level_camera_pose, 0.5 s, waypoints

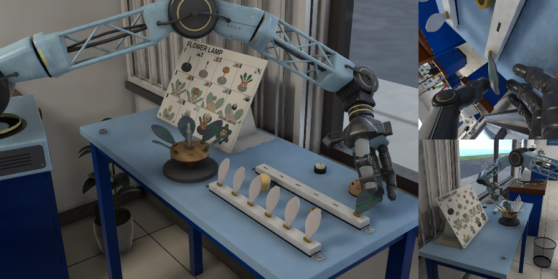R 360 561 995, -2 62 -78, 51 68 53, 27, tips 0 -8 174, 30 50 178, 0 42 178, -30 50 178. Base. Camera 640, -1 40 92, 100 3 0
R590640499498562422551568553027t500500500i500500500m500500500r500500500 B500500500

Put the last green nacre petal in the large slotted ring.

R589641498498563422551568553023t500506496m500496501
